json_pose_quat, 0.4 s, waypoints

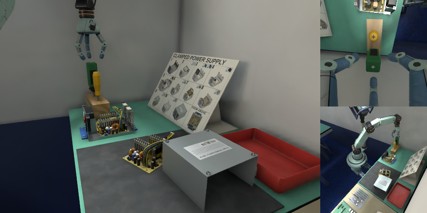R 350 441 254, 2 0 -100, -91 41 -2, 69, tips 0 -43 146, 37 21 146, -37 21 147. Base. Camera 247 -522 330, 39 87 -31, 91 -41 1
{"arm": {"position": [0.350, 0.441, 0.254], "rotation": [0.009, -0.544, 0.839, -0.007], "gripper": 0.069, "thumb": [0.000, -0.043, 0.146], "index": [0.037, 0.021, 0.146], "middle": [-0.037, 0.021, 0.147]}, "base": [0.000, 0.000, 0.000]}

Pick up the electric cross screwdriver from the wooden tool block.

{"arm": {"position": [0.351, 0.465, 0.252], "rotation": [-0.001, -0.527, 0.850, -0.001], "gripper": 0.070, "index": [0.038, 0.021, 0.147], "middle": [-0.037, 0.021, 0.146]}}
